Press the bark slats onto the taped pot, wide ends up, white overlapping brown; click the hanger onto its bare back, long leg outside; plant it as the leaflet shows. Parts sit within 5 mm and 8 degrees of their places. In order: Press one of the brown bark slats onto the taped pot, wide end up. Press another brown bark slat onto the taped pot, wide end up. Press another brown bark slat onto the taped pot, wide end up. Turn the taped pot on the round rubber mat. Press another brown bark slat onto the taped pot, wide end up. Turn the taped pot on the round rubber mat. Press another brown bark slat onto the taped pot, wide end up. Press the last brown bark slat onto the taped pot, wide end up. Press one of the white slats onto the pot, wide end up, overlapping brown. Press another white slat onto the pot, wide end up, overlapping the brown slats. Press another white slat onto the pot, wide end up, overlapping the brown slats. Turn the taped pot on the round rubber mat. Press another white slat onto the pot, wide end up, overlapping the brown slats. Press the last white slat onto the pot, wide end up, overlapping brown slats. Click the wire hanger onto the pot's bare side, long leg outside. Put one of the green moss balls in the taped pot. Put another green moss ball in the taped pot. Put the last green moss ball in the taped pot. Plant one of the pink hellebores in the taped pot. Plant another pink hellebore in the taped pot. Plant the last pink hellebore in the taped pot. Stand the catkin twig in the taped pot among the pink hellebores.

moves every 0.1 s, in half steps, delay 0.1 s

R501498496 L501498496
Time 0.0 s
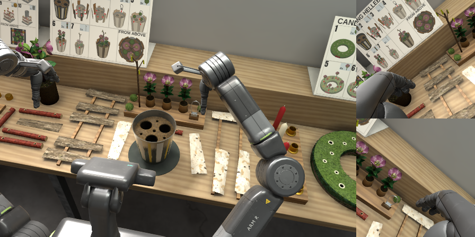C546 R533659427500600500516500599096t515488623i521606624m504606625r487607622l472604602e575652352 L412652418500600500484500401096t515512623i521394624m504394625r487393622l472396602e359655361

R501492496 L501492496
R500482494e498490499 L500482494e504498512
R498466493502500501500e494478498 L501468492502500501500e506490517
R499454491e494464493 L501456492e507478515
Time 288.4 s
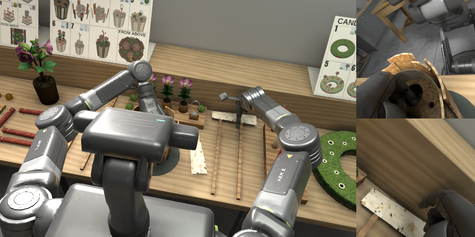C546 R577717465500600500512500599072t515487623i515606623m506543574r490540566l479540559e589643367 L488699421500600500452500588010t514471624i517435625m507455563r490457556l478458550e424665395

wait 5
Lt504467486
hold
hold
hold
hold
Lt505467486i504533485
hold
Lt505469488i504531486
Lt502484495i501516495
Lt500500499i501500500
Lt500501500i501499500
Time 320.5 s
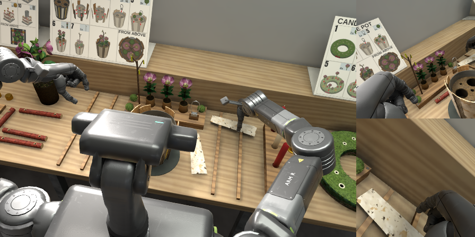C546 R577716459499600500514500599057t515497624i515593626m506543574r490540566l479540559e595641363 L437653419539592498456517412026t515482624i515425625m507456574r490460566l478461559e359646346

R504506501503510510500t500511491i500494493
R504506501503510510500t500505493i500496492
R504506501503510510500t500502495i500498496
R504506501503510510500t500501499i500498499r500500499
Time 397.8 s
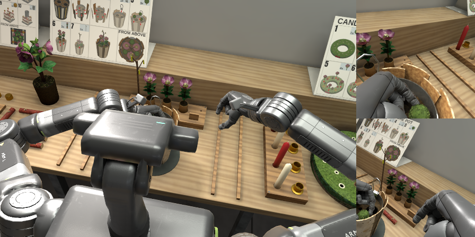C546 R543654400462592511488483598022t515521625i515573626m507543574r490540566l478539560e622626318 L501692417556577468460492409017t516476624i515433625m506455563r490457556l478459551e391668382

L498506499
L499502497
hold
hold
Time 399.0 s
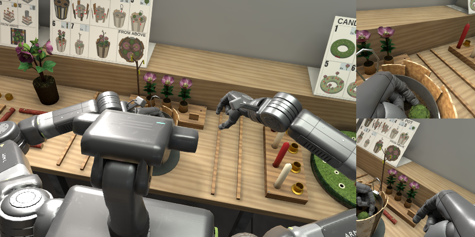C546 R543654400462592511488483598022t515521625i515573626m507543574r490540566l478539560e622626318 L501694417556577468460492409020t516478624i515431626m506455563r490457556l478459551e391669381

hold
Lt499500500i500497500m500501505r500502504l500501502
Li500498500m500502507r500501504l500502505
Lm500502507r500502507l500501504
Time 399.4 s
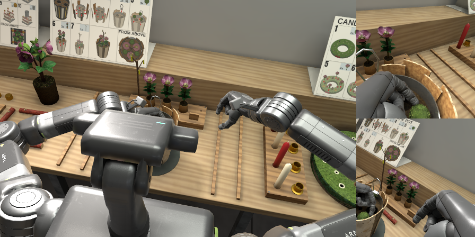C546 R543654400462592511488483598022t515521625i515573626m507543574r490540566l478539560e622626318 L501694417556577468460492409022t516480624i515429625m506455565r490458558l478459552e391669381

Lm500500506
L499494497m500500505r500500504l501500502
L499486497m500500502r500500502
L501474498m500500502r500500502l500500502
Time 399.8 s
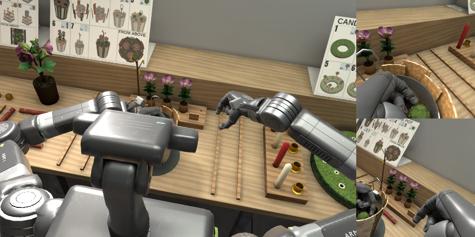C546 R543654400462592511488483598022t515521625i515573626m507543574r490540566l478539560e622626318 L501693417556577468460492409022t515479624i515428625m506457573r490459564l478460556e391669381

L500460500l500500502
L499446497r500500502
L499438497e503468510
L499434497l500500501e505466510
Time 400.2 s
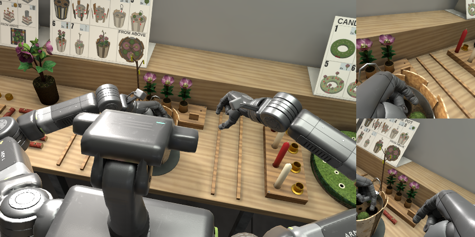C546 R543654400462592511488483598022t515521625i515573626m507543574r490540566l478539560e622626318 L501685417556577469460492409022t515479624i515428625m506457574r490459566l478460559e391666382

L500442500e505470510
L499460497
L499476497l501501500
L498486499
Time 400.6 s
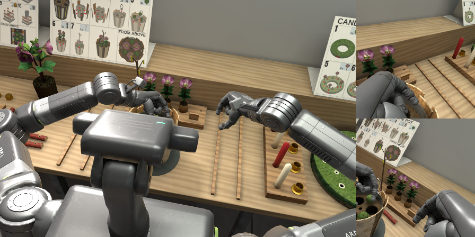C546 R543654400462592511488483598022t515521625i515573626m507543574r490540566l478539560e622626318 L501675417556577469460492409022t515479624i515428625m506457574r490459566l478460559e392661384

hold
hold
hold
L487494495504500501500
L473488492507502503500
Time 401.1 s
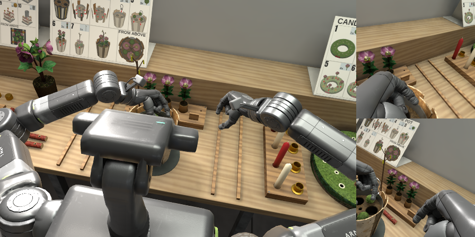C546 R543654400462592511488483598022t515521625i515573626m507543574r490540566l478539560e622626318 L501674417556577469460492409022t515479624i515428625m506457574r490459566l479461559e392660385

L453476489513506505500
L434468488519508507500
L413462486522508509500
L400462488524504509500
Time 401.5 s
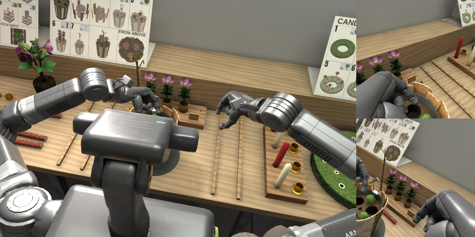C546 R543654400462592511488483598022t515521625i515573626m507543574r490540566l478539560e622626318 L490670415552582475457500410022t515479624i515428625m506457574r490459566l479461559e386657380

L393464494524500511500
L394468498522498510500
L394470502518496509500
L395472507516494508500
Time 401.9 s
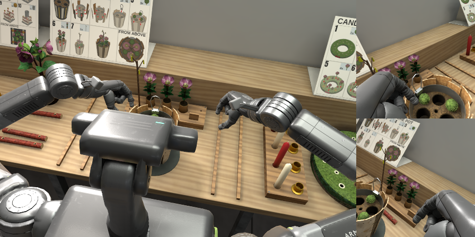C546 R542654400462592511488483598022t515521625i515573626m507543574r490540566l478539560e622626318 L469663415546588489456511411022t515479624i515428625m506457574r490459566l479461559e371653367

L394470509512494507500
L396470508508496507500
L405470509506498507500
L420472508504502506500
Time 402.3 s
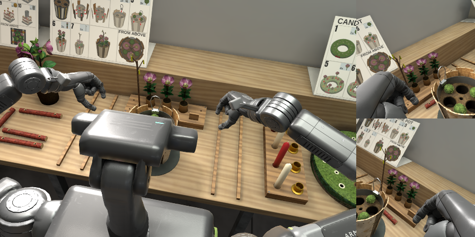C546 R542654400462592511488483598022t515521625i515573626m507543574r490540566l478539560e622626318 L447658417542591498459517410022t515479624i515428625m506457574r490459566l479461559e361649352

L442478506500504504500
L463484503
L482492502
hold
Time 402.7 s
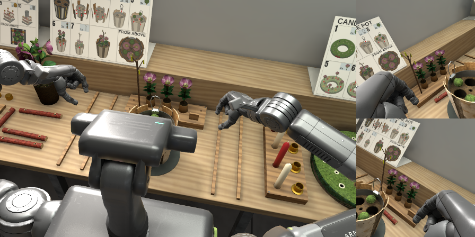C546 R542654400462592511488483598022t515521625i515573626m507543574r490540566l478539560e622626318 L436654418540592498457517411022t515479624i515428625m506457574r490459566l479461559e359647345

hold
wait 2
L502498501
L504500501
hold
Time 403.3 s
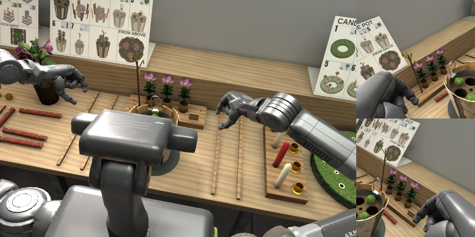C546 R542654400462592511488483598022t515521625i515573626m507543574r490540566l478539560e622626318 L436654418539592498457516411022t515479624i515428625m506457574r490459566l479461559e359647345

hold
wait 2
B500506500
B500518500
B500531500
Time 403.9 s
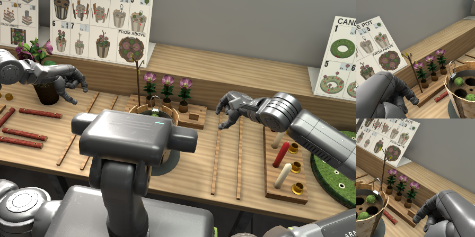C546 R542654400461592511488483598022t515521625i515573626m507543574r490540566l478539560e622626318 L436654418539592498457516411022t515479624i515428625m506457574r490459566l479461559e358647345

B500542500
B500550500
L493500502 B500556500
B500557501
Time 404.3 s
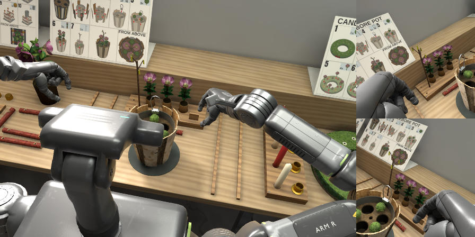C546 R526654403462592511488483598022t515521625i515573626m507543574r490540566l478539560e605625322 L419654421539592498457516411022t515479624i515428625m506457574r490459566l479461559e342647347

B500556501
B500550500
B500543500
B500534500
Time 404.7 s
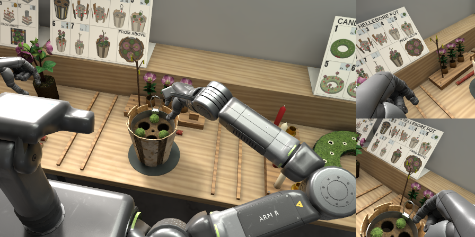C546 R502654407462592511488483598022t515521625i515573626m507543574r490540566l478539560e583626325 L395654425540592498457516411022t515479624i515428625m506457574r490459566l479461559e319647352

B500523500
hold
hold
hold
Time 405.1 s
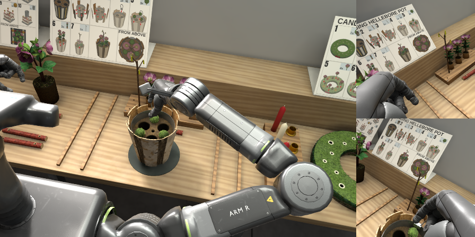C546 R491654408462592511488483598022t515521625i515573626m507543574r490540566l478539560e573626326 L385654427540592498457516411022t515479624i515428625m506457574r490459566l479461559e309647354

hold
hold
hold
hold
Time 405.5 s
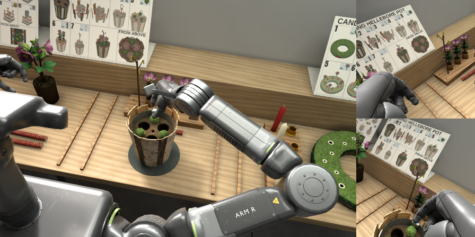C546 R493654408461592511488483598022t515521625i515573626m507543574r490540566l478539560e573626327 L387654426539592498457516411022t515479624i515428625m506457574r490459566l479461559e309647353

hold
hold
hold
hold
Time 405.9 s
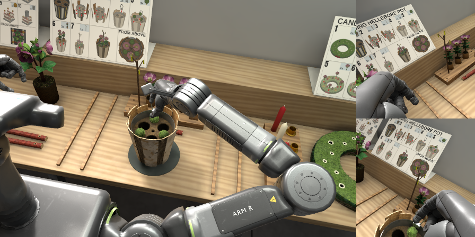C546 R493654408462592511488483598022t515521625i515573626m507543574r490540566l478539560e573626327 L386654426539592498457516411022t515479624i515428625m506457574r490459566l479461559e309647353

Ri500501500m500500501
Rt500492501i501509501m499501511
Rt500481501i503521501m498515535
Rt500472499i507527499m498542547
